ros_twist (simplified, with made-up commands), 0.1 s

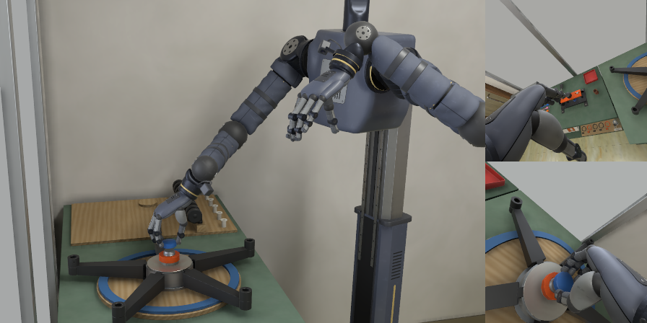R 595 -84 132, -1 0 -100, 97 -24 -1, 33, tips 15 24 124, 22 71 126, 4 73 126, -12 65 121, -28 67 109. L 440 329 509, 0 0 -100, -100 0 0, 96, tips 15 12 123, 21 -106 124, 4 -106 125, -13 -107 122, -28 -104 102. Base. Camera 1241 1353 796, -50 -82 -27, -86 52 2

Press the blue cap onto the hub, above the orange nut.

right_twist: {linear: {x: 0.003, y: 0.000, z: -0.042}, angular: {x: -0.06, y: -0.17, z: 0.00}}
right_gripper: {position: 0.018}
right_thumb: {thumb_x: 0.000, thumb_y: 0.000, thumb_z: 0.000}
right_index: {index_x: 0.000, index_y: 0.000, index_z: 0.000}
right_middle: {middle_x: 0.000, middle_y: 0.000, middle_z: 0.000}
right_ring: {ring_x: 0.000, ring_y: 0.000, ring_z: 0.000}
right_little: {little_x: 0.000, little_y: 0.000, little_z: 0.000}
left_twist: {linear: {x: 0.000, y: 0.000, z: 0.000}, angular: {x: 0.00, y: 0.00, z: 0.00}}
left_gripper: {position: 0.096}
left_thumb: {thumb_x: 0.000, thumb_y: 0.000, thumb_z: 0.000}
left_index: {index_x: 0.000, index_y: 0.000, index_z: 0.000}
left_middle: {middle_x: 0.000, middle_y: 0.000, middle_z: 0.000}
left_ring: {ring_x: 0.000, ring_y: 0.000, ring_z: 0.000}
left_little: {little_x: 0.000, little_y: 0.000, little_z: 0.000}
cmd_vel: {linear: {x: 0.000, y: 0.000}, angular: {z: 0.00}}
